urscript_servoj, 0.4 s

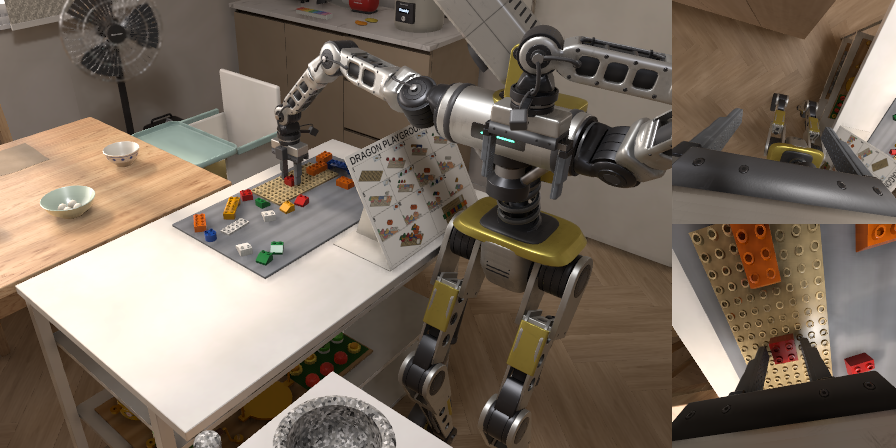R joints 51 105 -133 58 -13 42 90, -17 -721 35, 0 0 -100, 2 100 0, 44. L joints 144 42 -103 112 135 -98 69, 308 147 446, 0 0 -100, 0 -100 0, 110. Torso joints 410. Base. Camera 1193 533 924, -64 -57 -52, -66 75 -1
servoj([0.8921, 1.8402, -2.3263, 1.0183, -0.2273, 0.7322, 1.5756]) # right
rq_move(152) # right
servoj([2.5074, 0.7279, -1.7950, 1.9525, 2.3612, -1.7092, 1.2009]) # left
rq_move(0) # left
set_torso([0.410])
set_base([0.000, 0.000, 0.0000])

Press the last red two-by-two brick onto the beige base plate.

servoj([0.7627, 1.9020, -2.1334, 1.0761, -0.3290, 0.7607, 1.6319]) # right
